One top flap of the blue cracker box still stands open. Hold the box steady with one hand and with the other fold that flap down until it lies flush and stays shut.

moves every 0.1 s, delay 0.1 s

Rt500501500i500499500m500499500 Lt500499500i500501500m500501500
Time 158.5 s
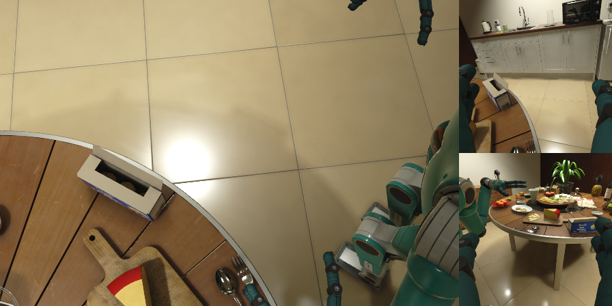C570 R573682387443507418418497557126t500425646i512574647m488574647e656734438 L520689266460507591590521538126t500575645i512426647m488426647e578749234

R493503497501501499500t500509500i500491500m500491500 L494504502499498499500t500495500i500505500m500505500
R481508493502503497500t500512500i500488500m500488500 L485509505498496496500i500505500m500505500
R468513489504505495500t500511500i500489500m500489500 L474515507497493494500t500495500i500505500m500505500
R459517485506506493500t500508499i500490499m500490499 L466519509496490492500t500499500i500501500m500501500
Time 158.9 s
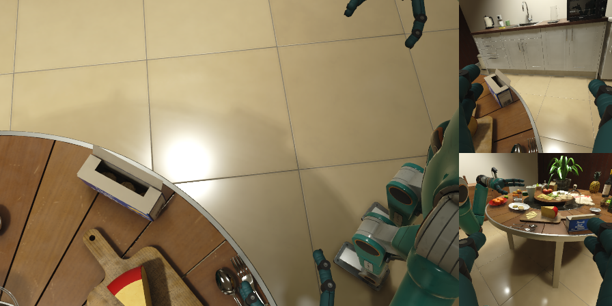C570 R563686383439514422421498561106t500438646i512561647m488561647e651732440 L512694268454513588588517544120t500569646i512432647m488432647e577749235

R455519483506507492500t500506500i500489500m500489500 L462521510495489491500t500495501i500504501m500504501
R453520483506508492500t500506500i500489500m500489500 L461521511495489491500t500500501i500501500m500501500
R452520483507508493500t500506500i500488500m500488500 L461521513495489492500t500496501i500504501m500504501
R452519483507508493500t500507500i500489500m500489500e459490493 L461521515495489492500t500500499i500500499m500500499
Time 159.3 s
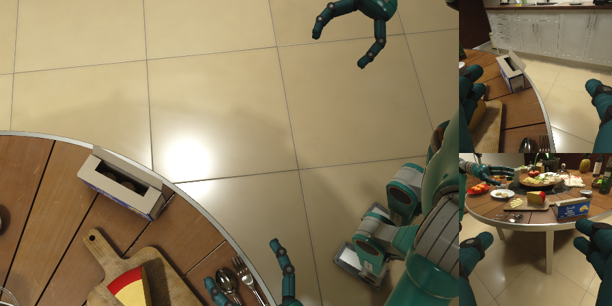C570 R542695376434528430428501569085t500445646i512547647m488547647e637726441 L495703274443525579582509556115t500567647i512435647m488435647e573749236

R453519482506508492500t500508500i500489500m500489500e458491488 L462521518495489491500t500496501i500503501m500503501
R453520482506508492500t500508500i500488500m500488500 L464520520495489491500t500502499i500498499m500498499e480499508
R452520483507508492500t500509500i500488500m500488500 L466520523494489491500e478500510
R452520483507508492500t500509500i500488500m500488500 L467521526494489491500e477500511
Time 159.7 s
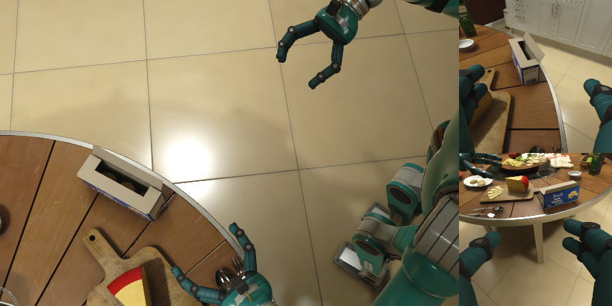C570 R525703370431540439435502576065t500453646i512535647m488535647e619722435 L482711281437537568575504566116t500567646i512434647m488434647e565749239

R452519482506508492500t500509500i500488500m500488500 L470521529495488491500e477499512
R452520482506508492500t500511500i500488500m500488500 L475521531495488490500e476499515
R452520482507508492500t500512500i500494500m500494500 L479520532494488490500e475498518
R452520482507508493500t500512500i500495500m500495500 L483519531494488490500e475498519
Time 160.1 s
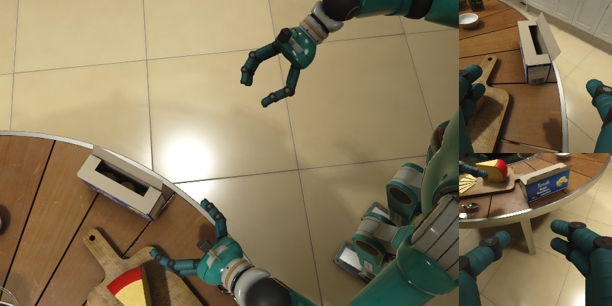C570 R504712363431553451444502583040t500466646i512523647m488523647e602716424 L470720294433551553563501578118t500568646i512433646m488433646e554748246

R456518483506507493500t500513500 L485518527494489491500e477497519
R462516486505507494500t500502499i500496499m500496499 L485516521495490492500e479497517
R470512489504505495500t500505498i500494498m500494498 L487512516496492494500e483497515
R479509492503504497500t500502499i500499499m500499499 L490509511497495496500
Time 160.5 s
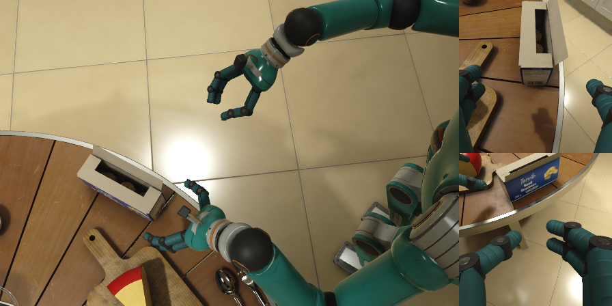C570 R488719357432563462451501587027t500475645i512518646m488518646e589708412 L464728304433562539550500586118t500568646i512433646m488433646e545747253

R488504495t500507499i500498499m500498499 L493505506499497498500
Rt500508498i500497499m500497499
R500500500500500499500t500508498i500495499m500495499 L500500501500500500500
R500500500t500498501i500503501m500503501
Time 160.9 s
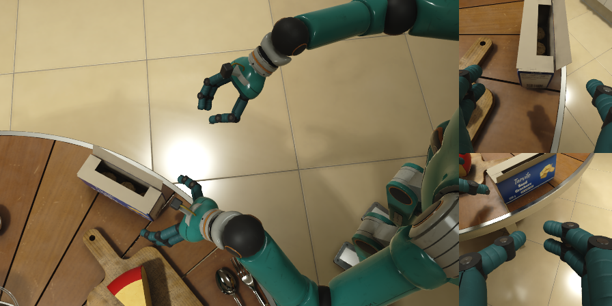C570 R485720356432564464453500588015t500483643i512515645m488515645e587707409 L462729305433564537548500588118t500568646i512433646m488433646e544747255

R500500500500500500500
hold
Ri500501501m500501501 Lt500499500i500501500m500501500
Rt500503501i500496501m500496501 L495506502t500490500i500510500m500510500
